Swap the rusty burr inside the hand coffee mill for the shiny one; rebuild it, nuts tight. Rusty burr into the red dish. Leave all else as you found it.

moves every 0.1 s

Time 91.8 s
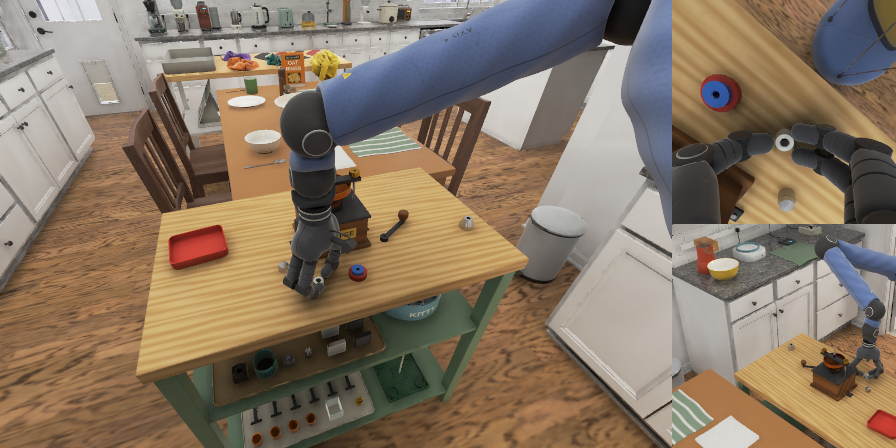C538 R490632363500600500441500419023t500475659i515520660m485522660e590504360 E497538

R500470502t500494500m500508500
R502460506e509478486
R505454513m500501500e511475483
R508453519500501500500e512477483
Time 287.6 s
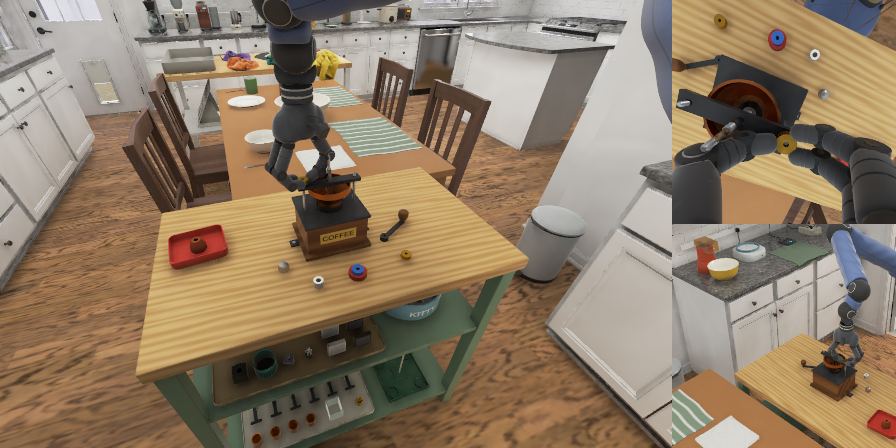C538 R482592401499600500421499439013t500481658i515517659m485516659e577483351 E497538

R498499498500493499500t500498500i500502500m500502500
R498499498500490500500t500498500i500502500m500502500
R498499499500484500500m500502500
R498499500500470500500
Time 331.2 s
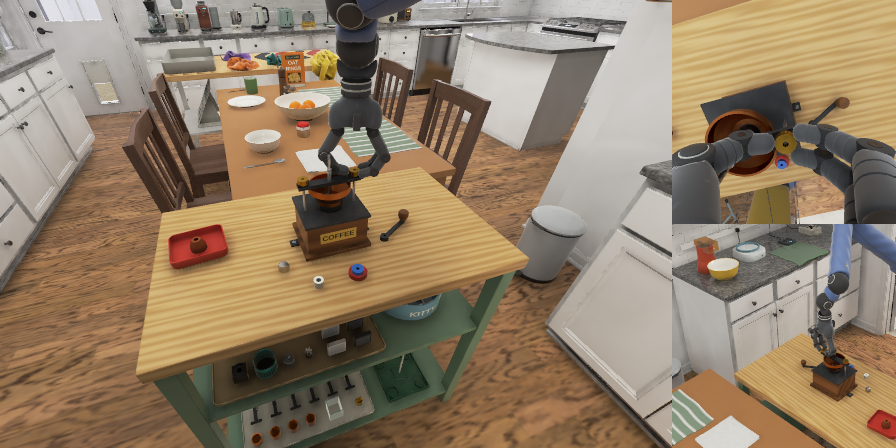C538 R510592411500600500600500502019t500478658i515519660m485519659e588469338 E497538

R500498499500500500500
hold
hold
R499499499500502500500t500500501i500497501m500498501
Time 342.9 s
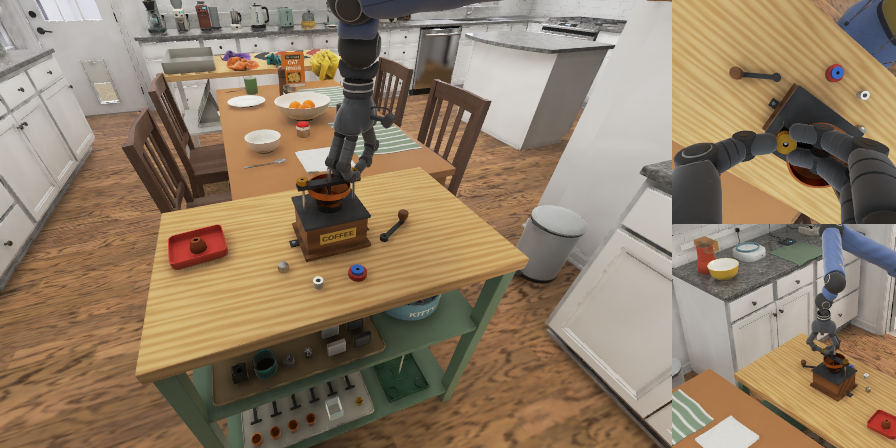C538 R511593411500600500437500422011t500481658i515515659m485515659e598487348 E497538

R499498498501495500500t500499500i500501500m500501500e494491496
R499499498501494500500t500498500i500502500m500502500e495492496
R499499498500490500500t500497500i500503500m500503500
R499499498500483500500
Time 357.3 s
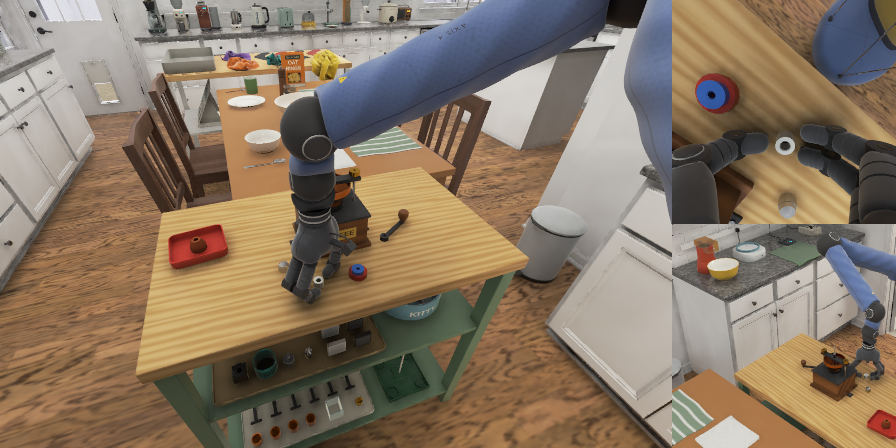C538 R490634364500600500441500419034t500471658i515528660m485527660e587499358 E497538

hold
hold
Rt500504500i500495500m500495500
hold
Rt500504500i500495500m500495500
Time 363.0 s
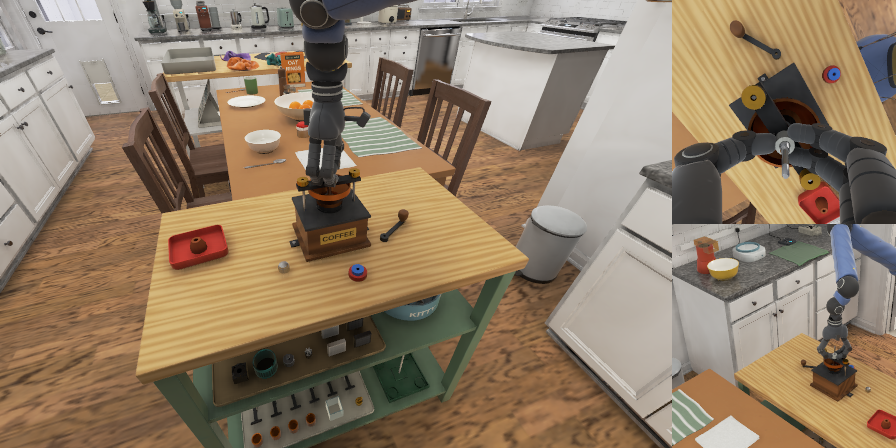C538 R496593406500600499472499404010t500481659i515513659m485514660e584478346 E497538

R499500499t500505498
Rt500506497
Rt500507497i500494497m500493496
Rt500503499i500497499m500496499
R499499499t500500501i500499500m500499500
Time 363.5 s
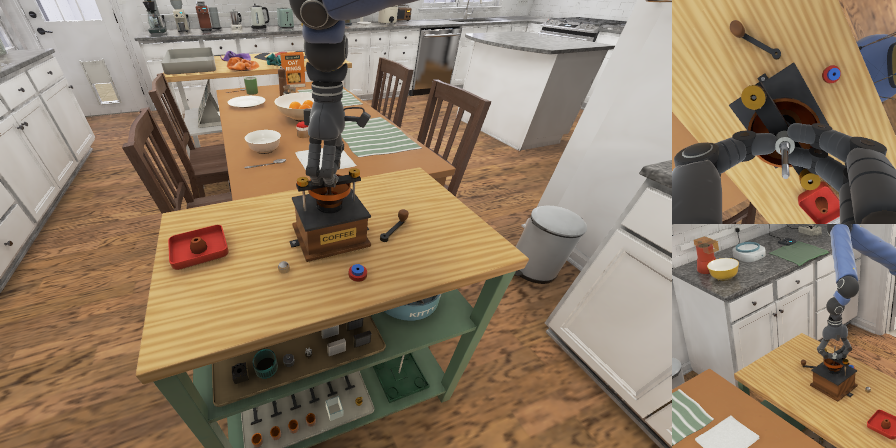C538 R496593406500600499472499404010t500481659i515513659m485514660e584478346 E497538

R499498499t500498500i500502500m500502500
Rt500497500i500503500m500503500
R499495499t500496500i500504500m500504500
R499489498t500493500i500510500m500510500
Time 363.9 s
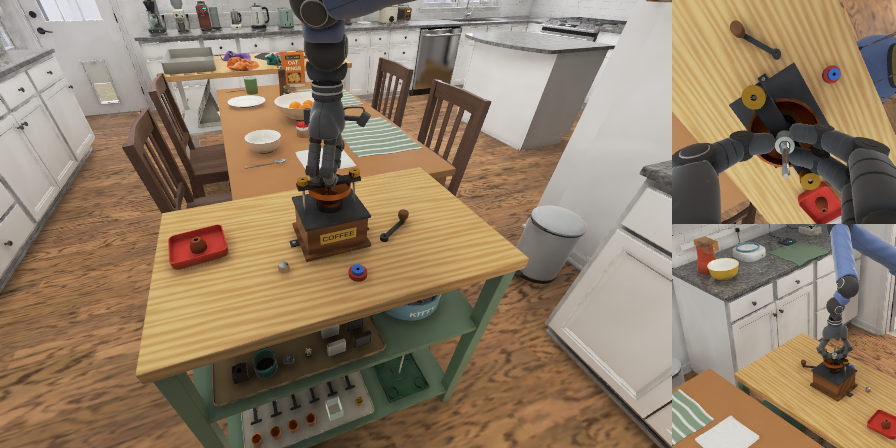C538 R496592406500600499472499404016t500477659i515516660m485516660e584478345 E497538

R499481498t500486500i500517500m500517500e498491494
R499473499i500516500m500516500e497487491
R499469499e496487490
R499468499500499500500e496487490
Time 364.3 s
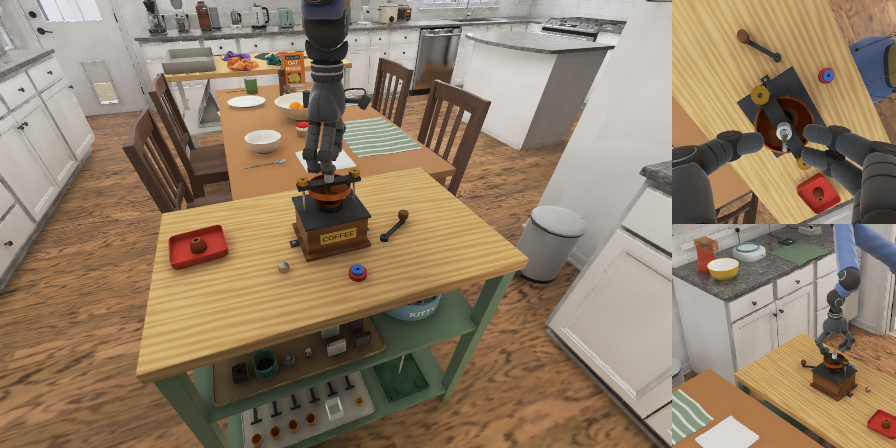C538 R496582406500600500472500404046t500464659i515533660m485533660e584472341 E497538

R499474498500498500500e496489491
R500482496500496500500
R503489491500489500500
R507492484500479500500
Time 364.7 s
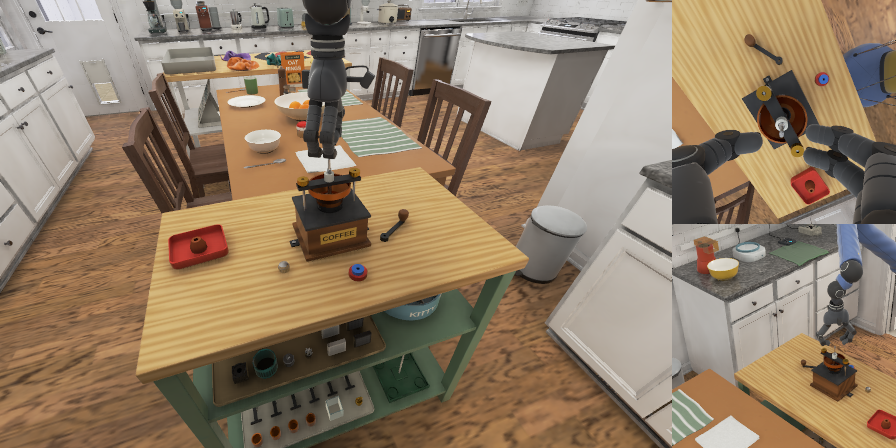C538 R497574404500600500481499402049t500463659i515534660m485535660e584467337 E497538

R510497476500468500500
R512504470500459500500e516488484
R514511467500454500500
R514518465500453500500
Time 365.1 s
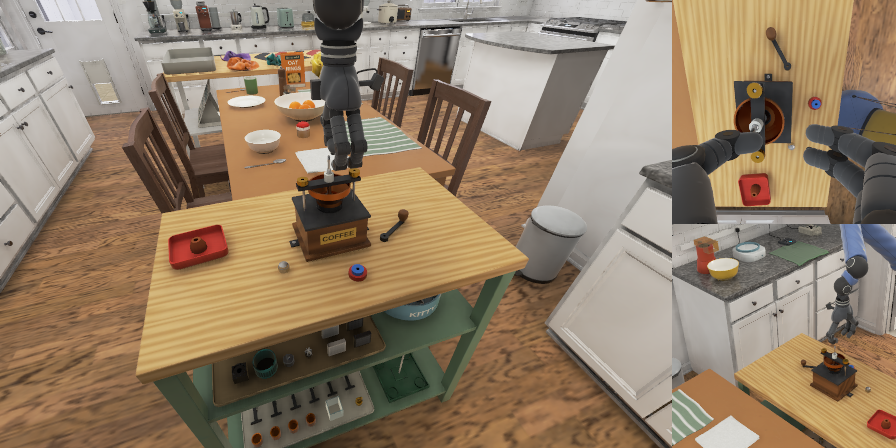C538 R502576392500600500537500407049t500463659i515534660m485535660e591462330 E497538

R514526466500454500500e519499491
R513534468499456500500e516502496
R511539471499461500500e513507502
R509543476499468500500e511512508
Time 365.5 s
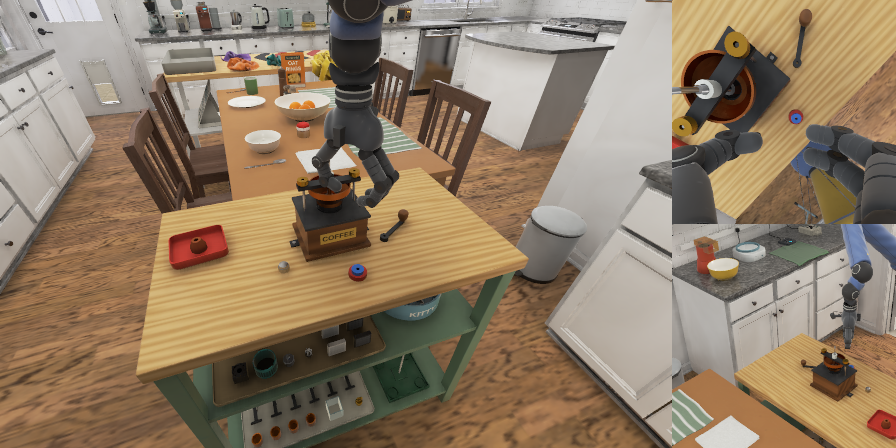C538 R508590379500600500586500448049t500463659i515534660m485535660e598462328 E497538

R508546481500474500500e507516513
R506547485500480500500e510528523
R504548488500486500500e513539530
R503548492500491500500e507537529
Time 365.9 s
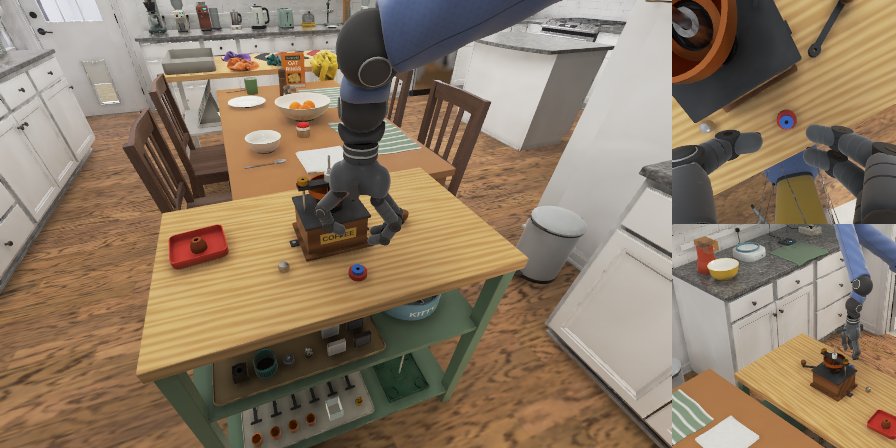C538 R511611373500600500597500478049t500463659i515534660m485535660e601473336 E497538

R501542495500495500500e500527522
R499531497500497500500e498519516
R499519498e499513510
R500509499e501508506
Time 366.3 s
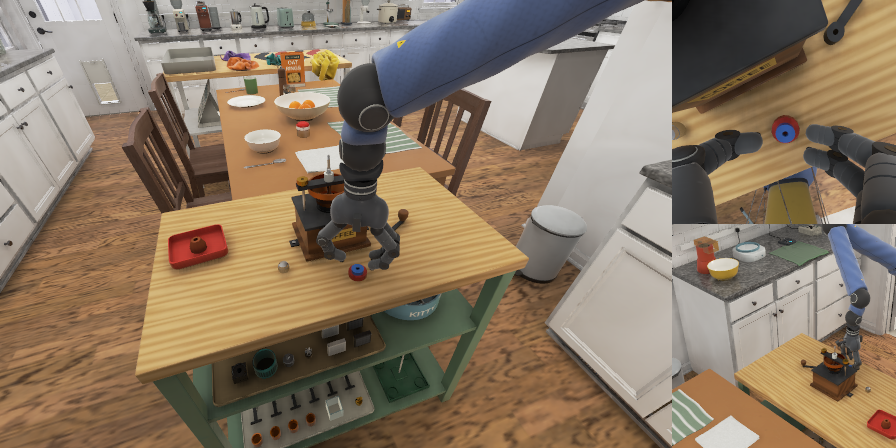C538 R511625372500600500599500483049t500463659i515534660m485535660e600481343 E497538

R500503499e502505503
R499500499e502503502
Re502502501
hold
hold
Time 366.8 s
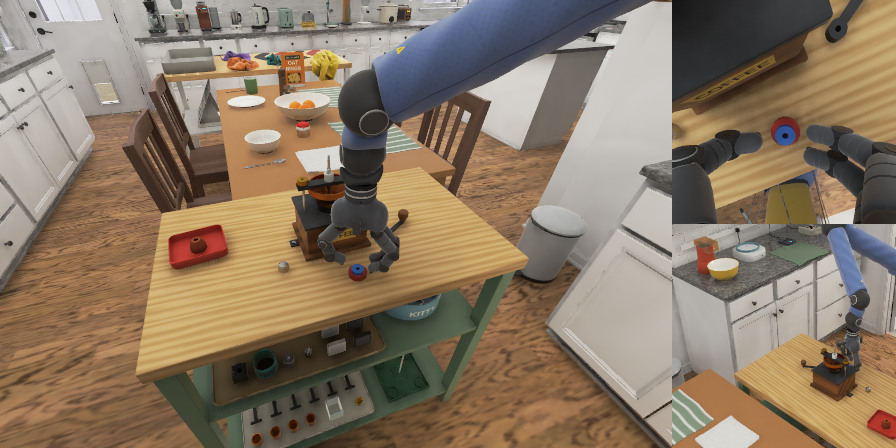C538 R511627372500600500599500483049t500463659i515534660m485535660e600482344 E497538

R499505499e504509506
R499511499e506519511
R500516499e509526514
R499516499e506523512
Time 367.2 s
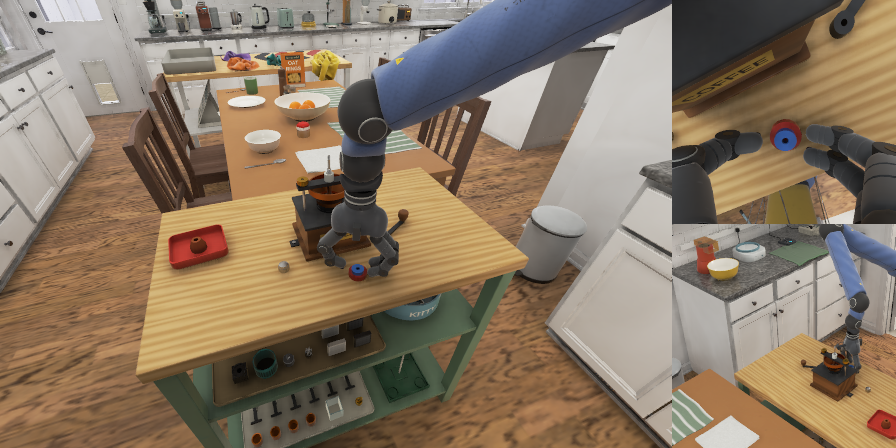C538 R511631372500600500599500483049t500463659i515534660m485535660e602488348 E497538

R499512499e502514508
R499506499e501506504
R499501498
hold
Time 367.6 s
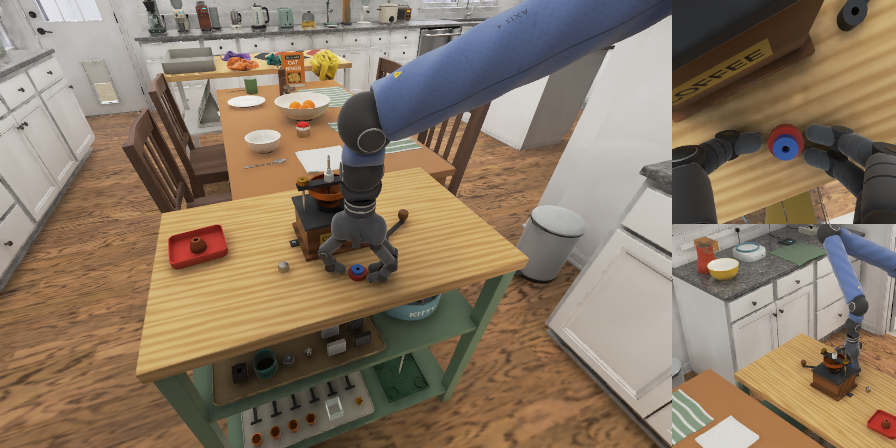C538 R511635371500600500599500483048t500464659i515534660m485535660e602492350 E497538

Rt500501499
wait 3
Rt500508500i500492500m500492500
Rt500511500i500488500m500488500
Rt500506500m500489500
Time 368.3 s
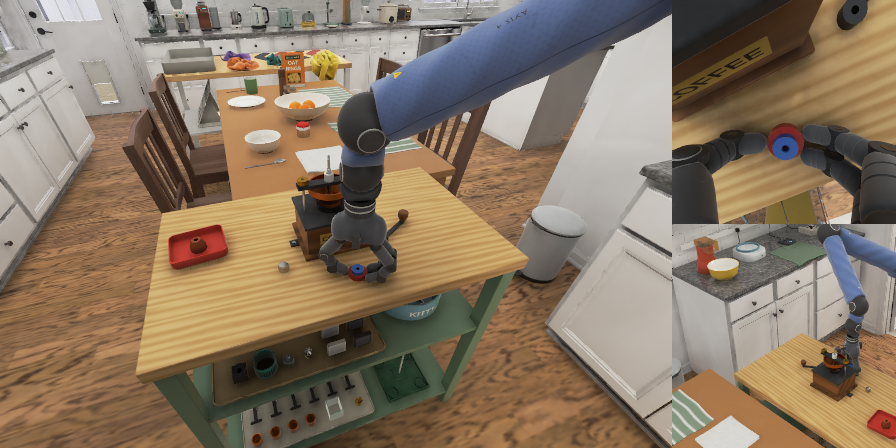C538 R511635371500600500599500483035t500471658i515528660m485528660e601492350 E497538

Rt500498500i500499500m500495500
Rt500500499i500500499m500500499
Rt500504498i500498498m500499498
Rt500507497i500496498m500498498
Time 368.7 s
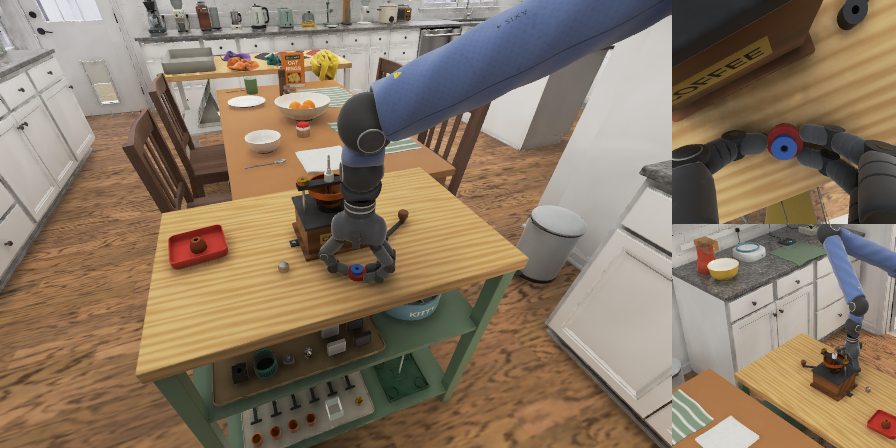C538 R511635371500600500599500483033t500471658i515526660m485526660e601492350 E497538

Rt500505499i500497499
R499496499t500505499i500496499m500496499
R499491499
R499481500500499500500i500495499m500495499
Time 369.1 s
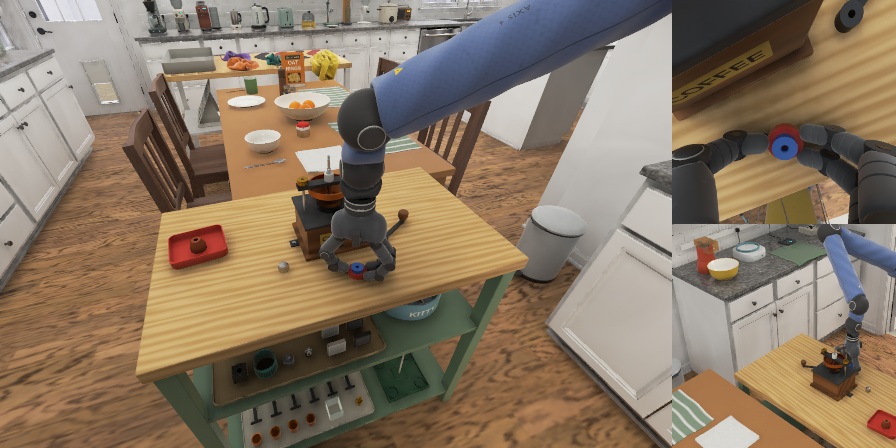C538 R511633371500600500599500483032t500472658i515527660m485526660e602491349 E497538

R499470500t500505498
R497459502500497500500t500506498e506477483
R496450505500494500500i500494498m500495498e503473480
R495446509500491500500e501472479
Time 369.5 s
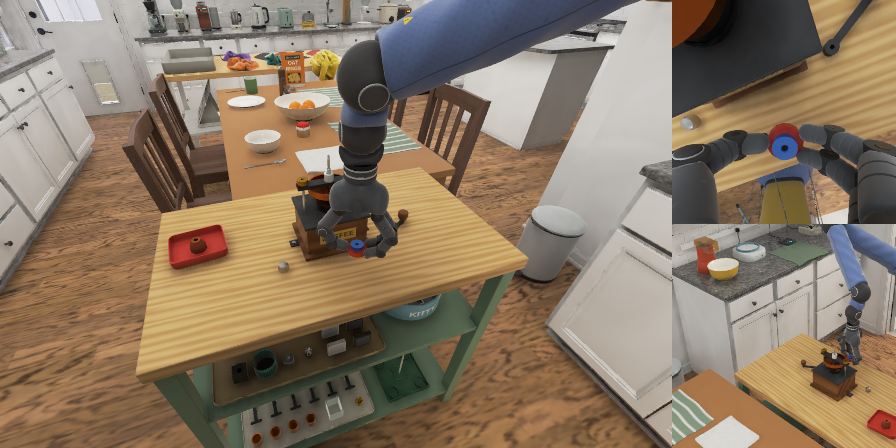C538 R510615373500600500599500490032t500472658i515526660m485526660e603482342 E497538

R493445512500487500500e497473480
R491447516500483500500e491474482
R489449520500479500500e486475484
R487451525499475499500e480476486
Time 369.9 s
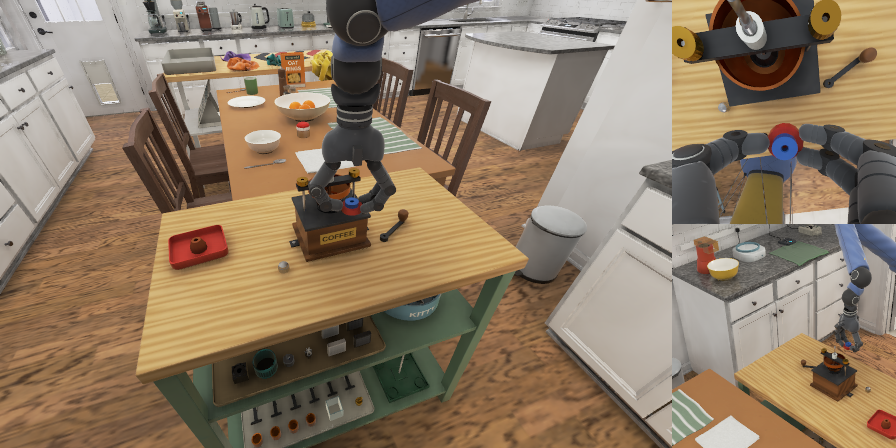C538 R507592381499600500598500517032t500472658i515526660m485526660e601469333 E497538

R485454528500470499500e474478489
R483460532500466500500e469479491
R481464535500463500500e463481493
R482472535500463500500e462486496
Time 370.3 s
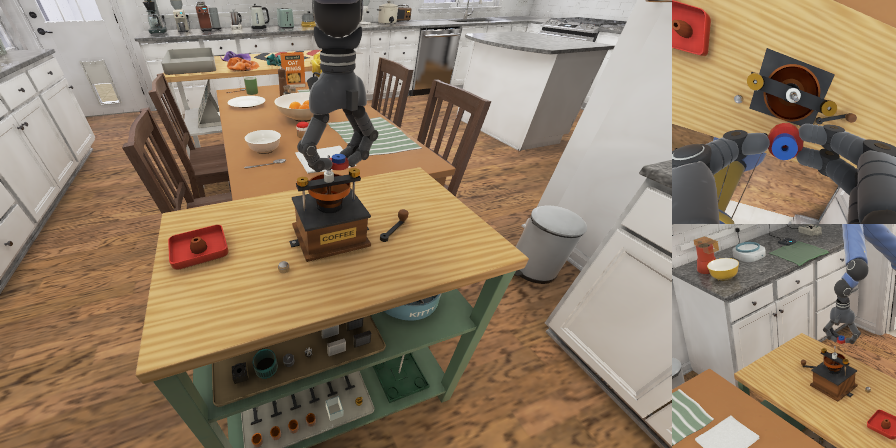C538 R500576396500600499577501564032t500472658i515526660m485526660e587460329 E497538

R484482530501468500500e466491499
R488493523501475500500
R492501514501484500500
R496505507501491500500
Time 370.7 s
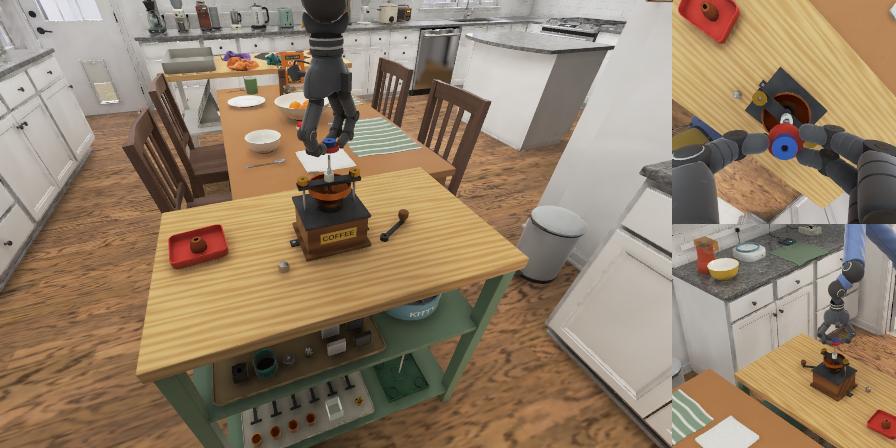C538 R496574405500600499553500585032t500472658i515526660m485526660e576457329 E497538

R498505502
R499503499
hold
hold
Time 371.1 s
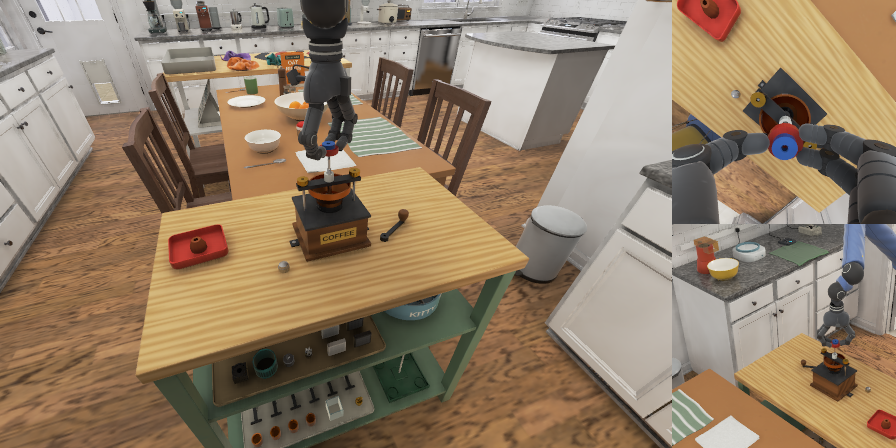C538 R496576405500600500551500586032t500472658i515526660m485526660e575458329 E497538

hold
hold
R500501499
R500503500
R500505500
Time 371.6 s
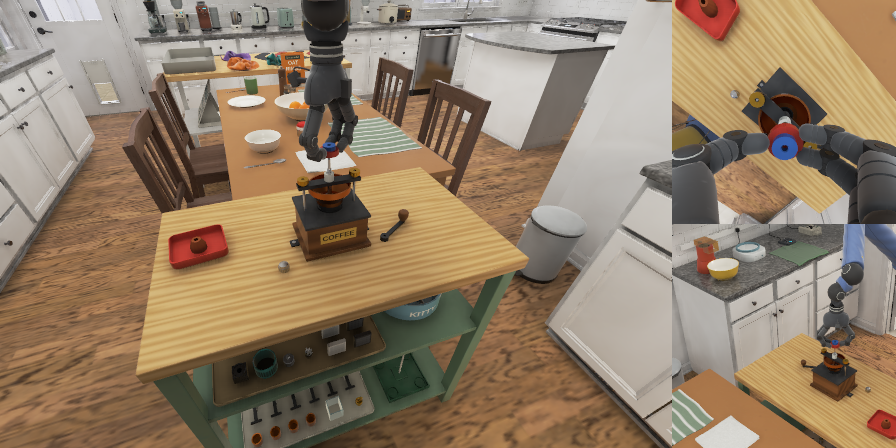C538 R496577405500600500552500586032t500472658i515526660m485526660e575458330 E497538

R499505499
R499505498
R499506499
R499509499
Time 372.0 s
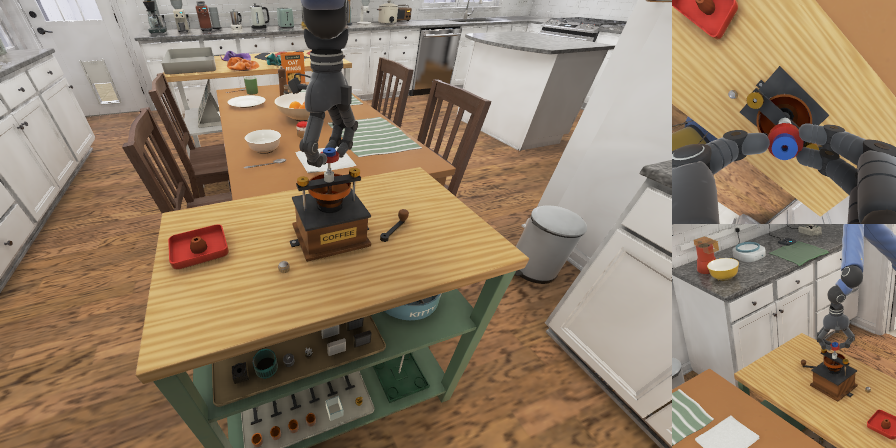C538 R496580405500600500552500586032t500472658i515526660m485526660e576459331 E497538

R499512499
R499514499
R499514499
R499510499
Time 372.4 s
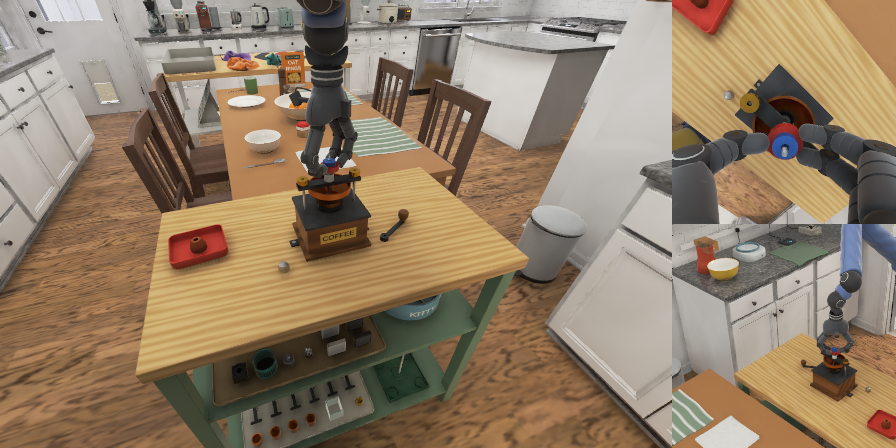C538 R496586405500600500552500586032t500472658i515526660m485526660e576462334 E497538

R499505498
hold
hold
R499500499500510500500t500511496i500491496m500492497
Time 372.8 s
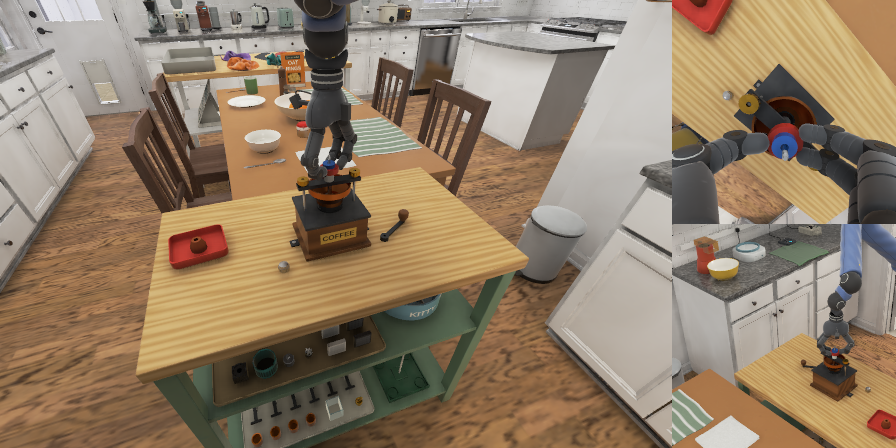C538 R496587405500600500553500585032t500472658i515526660m485526660e576463335 E497538

R499500499500522500500t500516492i500486493m500487494
R499500499500535500500t500518492i500485493m500486494e515524519
R499500499500545500500i500484493m500485494
R499500499500549500500
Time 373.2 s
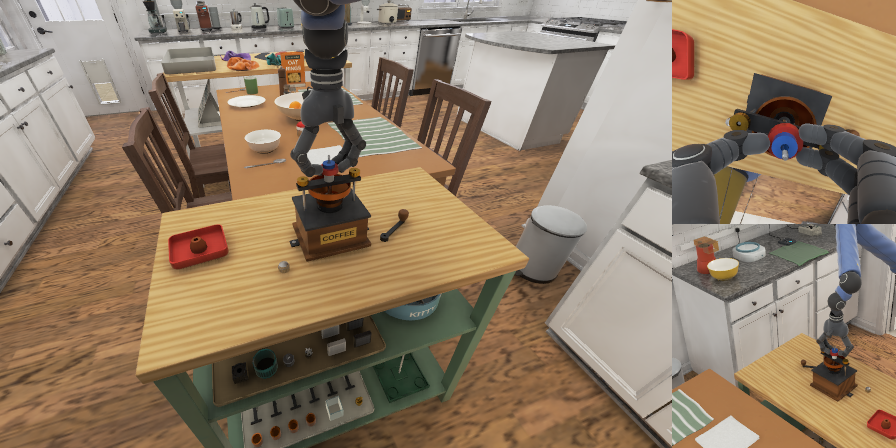C538 R496587405500600501590500544031t500472658i515526660m485526660e581470340 E497538

R499500499500550500500
R499500499500549500500e507515511
R499500499500547501500e505511508
R499500499500546501500
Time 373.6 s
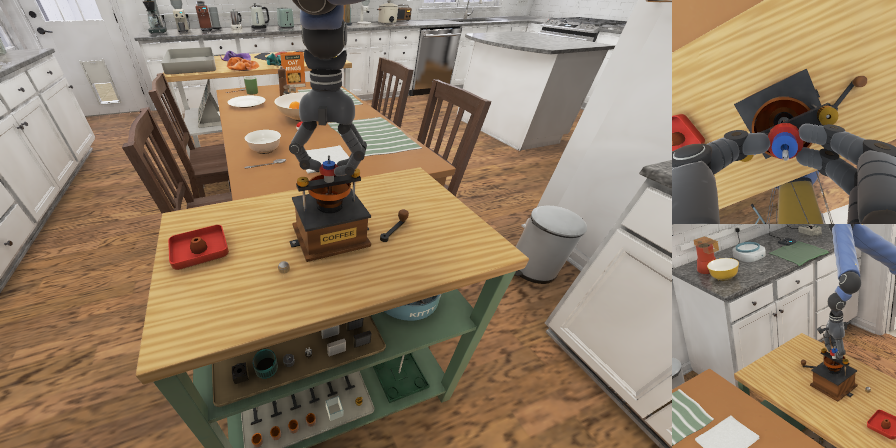C538 R496587405500600500597500475031t500472658i515526660m485526660e584475344 E497538

R499500498500547500500
R499500498500549500500e506516510
R499500498500550500500
R499500498500550500500
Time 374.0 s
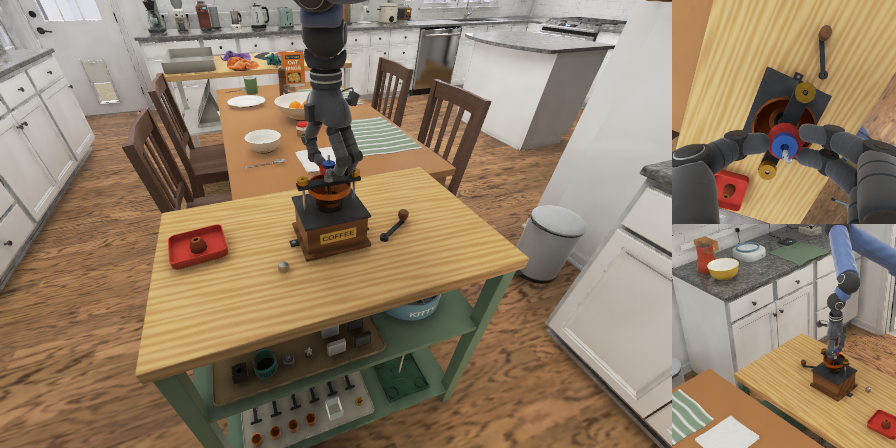C538 R496587405500600500556499417031t500472658i515526660m485525660e586480347 E497538

R499500498501551500500e507516509
R499500498501551500500
R499500498501550500500
R499500498500550500500e504514508
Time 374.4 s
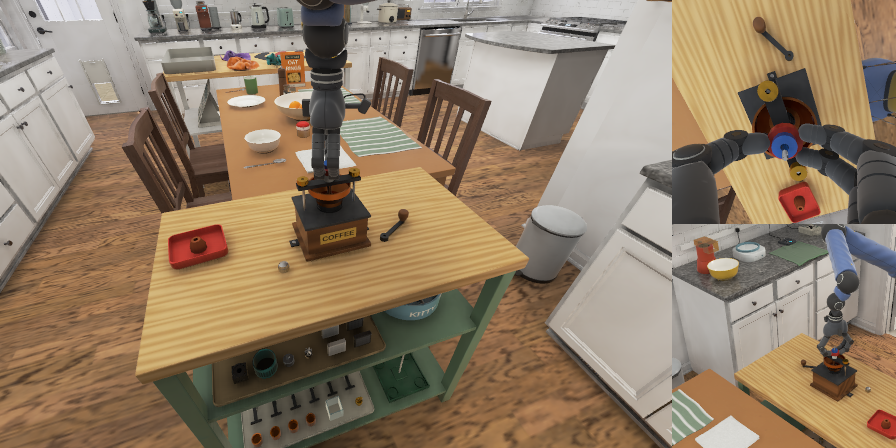C538 R496587406500600500485500401031t500472658i515526660m485525660e589486350 E497538

R499500498501549500500
R499500498501547499500e502509505
R499500498500545499500e500504503
R499501498500544500500e499502502
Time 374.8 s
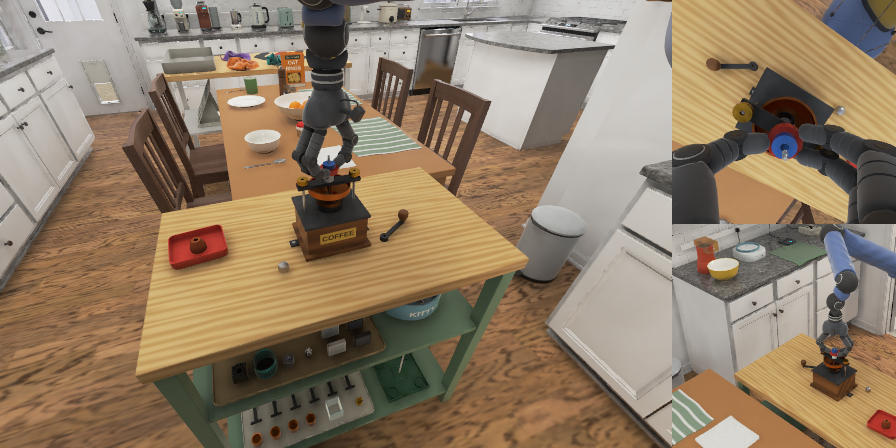C538 R496587406500600499431499428031t500472658i515526660m485525660e590489352 E497538

R499501498501544500500e498496498
R499500498501544499500e497498499
R498500498500544499500
R498501498500544499500e499504503
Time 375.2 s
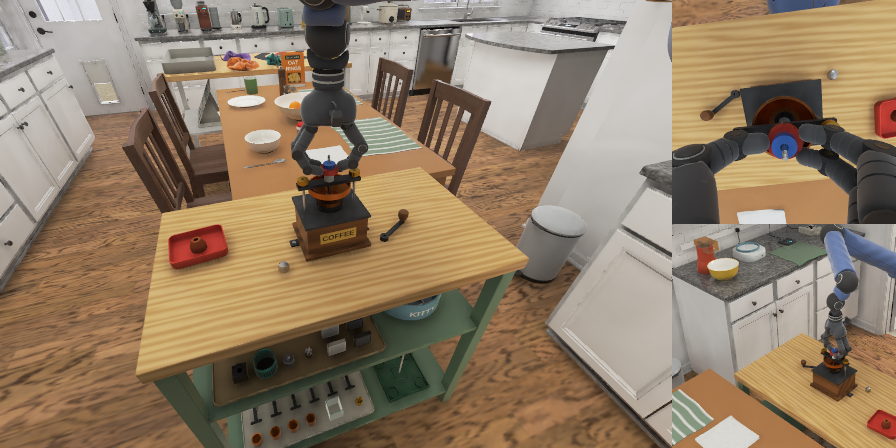C538 R496587406499600500400499493031t500472658i515526660m485525660e590489352 E497538

R499501498500545499500e496495498
R498500498500545499500
R498500498500544499500e500508505
R498501498500544499500e497499501
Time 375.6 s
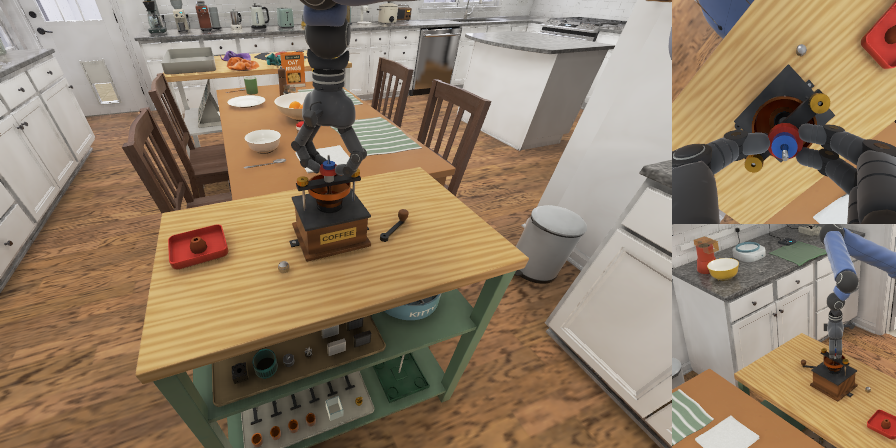C538 R496587405499600500417499555031t500472658i515526660m485525660e591490352 E497538

R498501498500544499500e495494498
R498500498500546499500
R498500498500548499500e499510506
R498501499499537499500
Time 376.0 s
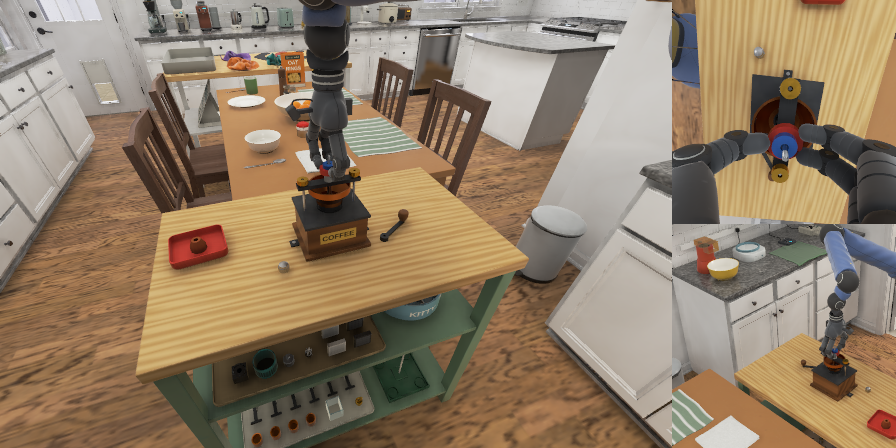C538 R496587405500600501470499595031t500472658i515526660m485526660e591489352 E497538

R499501499499518499500
hold
hold
R499501499499498500500t500513494i500488495m500489496e497497499
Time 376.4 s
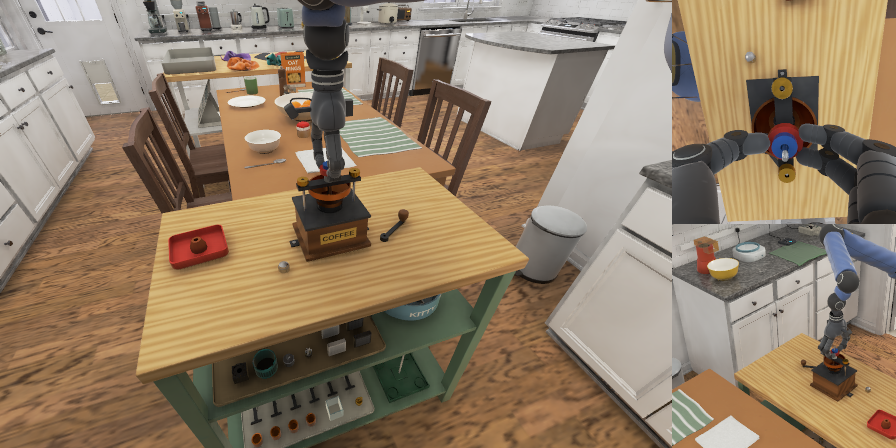C538 R496587405500600501478499598031t500472658i515526660m485526660e591490352 E497538

R499501499499496500500t500504499i500496499m500497499e496493497
R499501499499495500500t500499500i500501500m500501500e495491496
R499501499499494500500t500498500i500502500m500502500
R499500499500490499500t500497500i500504500m500504500
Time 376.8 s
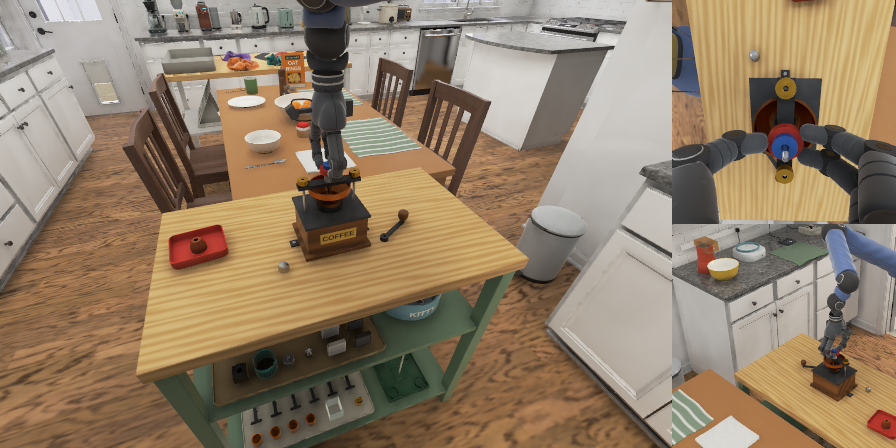C538 R496588405500600500470500595035t500470659i515528660m485527660e590487350 E497538

R499500499500484500500t500496500i500505500m500505500
R499498499500470500500t500494501i500505500m500506500
R500498499500457500500t500496500m500504500
R500498499500451500500t500499500
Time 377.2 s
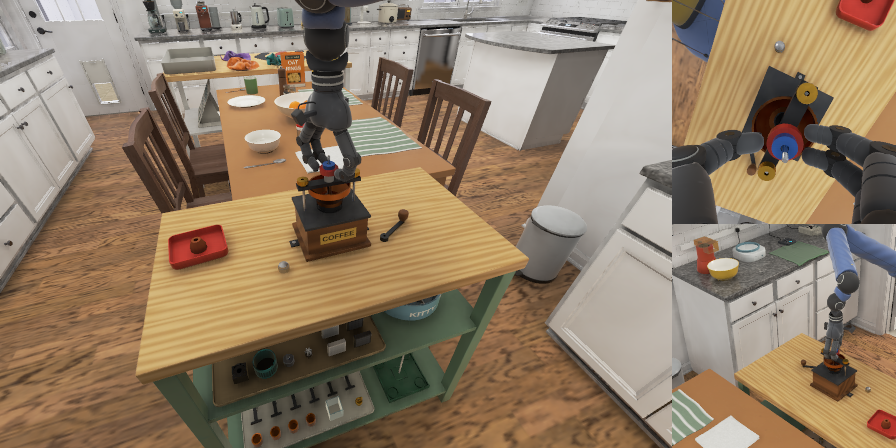C538 R496588405500600500428500570046t500465659i515533661m485533660e589485349 E497538

R499498499500450500500e495490495
R499498499500450500500
R499499499500451500500e494488493
R500499500500450500500
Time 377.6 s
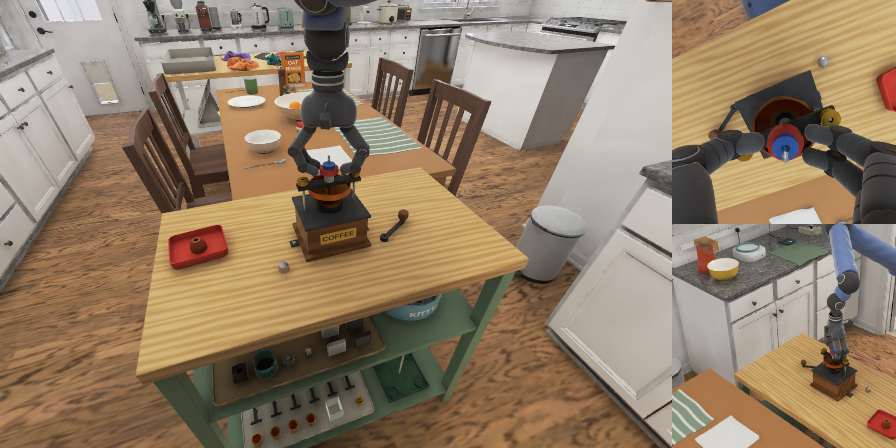C538 R496588405500600500400500503045t500466659i515533661m485533660e587479346 E497538

R499498499500450500500e493488493
R499498499500450500500
R499499499500450500500e491488492
R499499500500450500500
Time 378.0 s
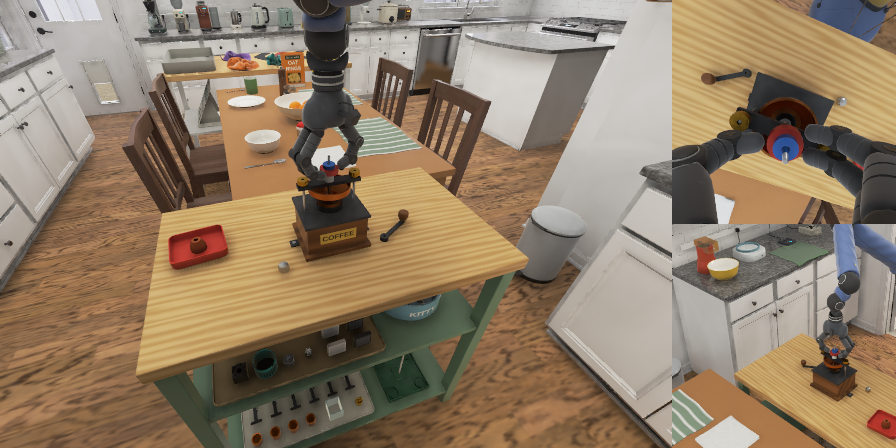C538 R496588406500600500425500434045t500466659i515533661m485533660e583473342 E497538

R498498500500450500500e490487491
R498498500500450500500
R499498499500450500500e489486491
R499499499500449501500
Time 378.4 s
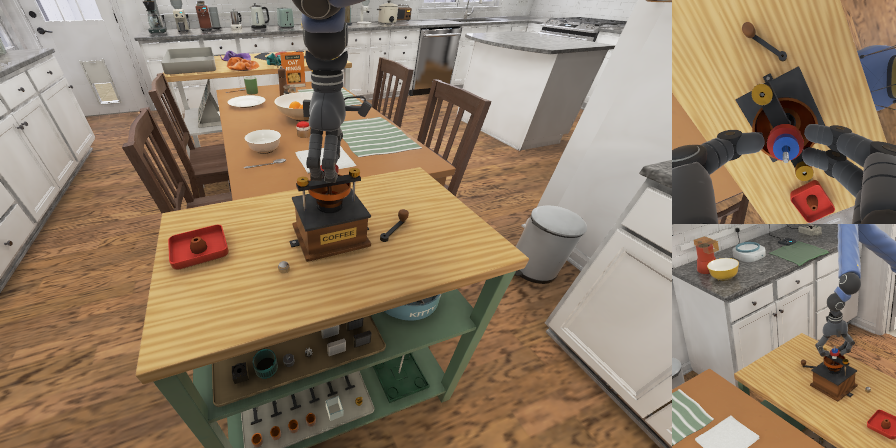C538 R496588406500600500491500400045t500466659i515533661m485533660e579467338 E497538

R498498499500448501500e487486489
R499499499500448500500
R498498498500448500500
R498498498500448500500e485487489
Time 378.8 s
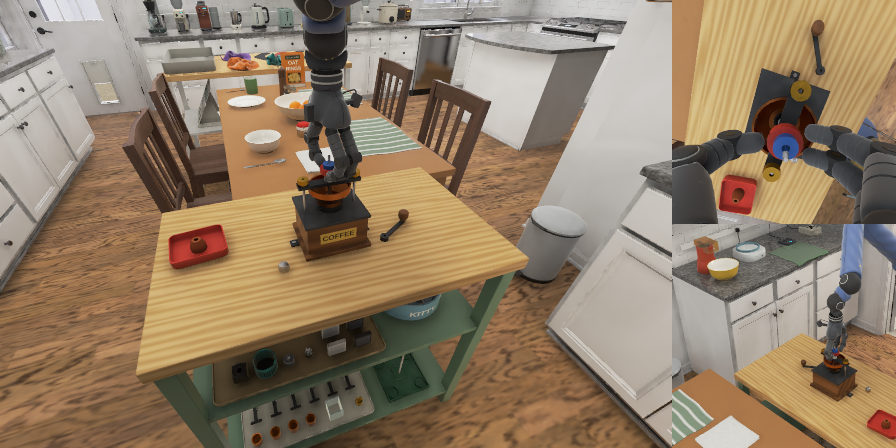C538 R496588406500600500563500422045t500466659i515533661m485533660e573460333 E497538

R499498499500448500500
R499498498500447500500
R499499498500447501500e483488488
R499499499500447501500
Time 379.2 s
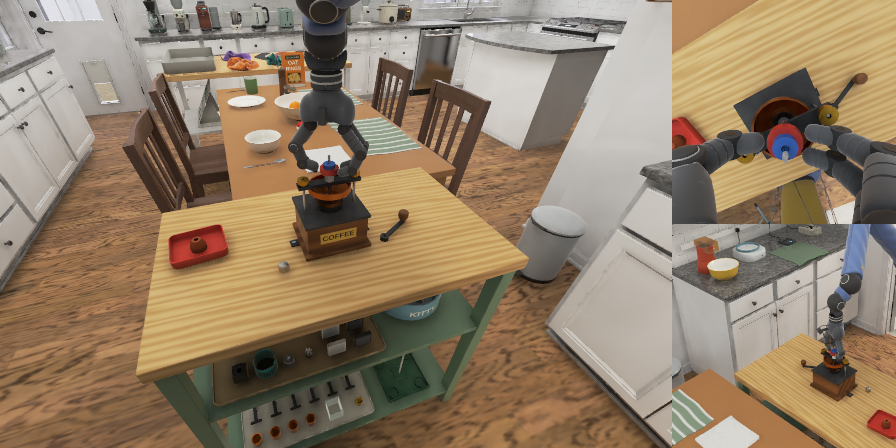C538 R496588406500600500600500490045t500466659i515533661m485533660e566454326 E497538

R499498499500447501500
R499498498500449500500
R499498498500451500500e487494493
R499499498500453500500e495498499
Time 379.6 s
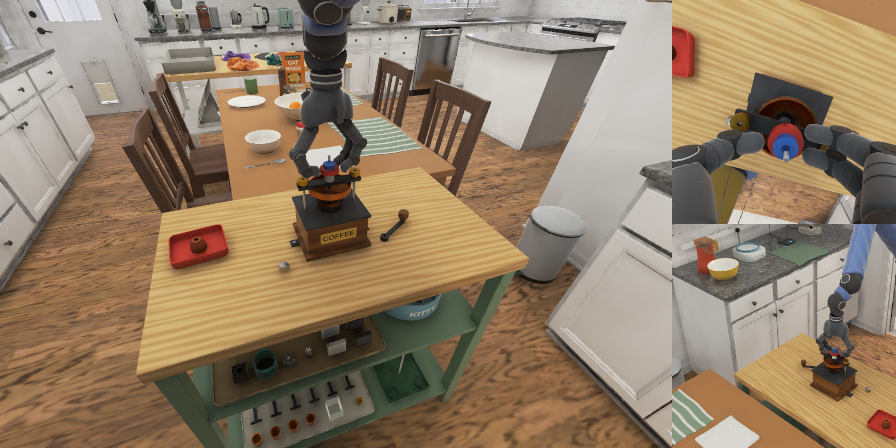C538 R496587405500600500579500561045t500466659i515533661m485533660e559449321 E497538

R500499499500454501500e501501502
R500499499500468500500
R499499498500487500500e500503503
R498498498
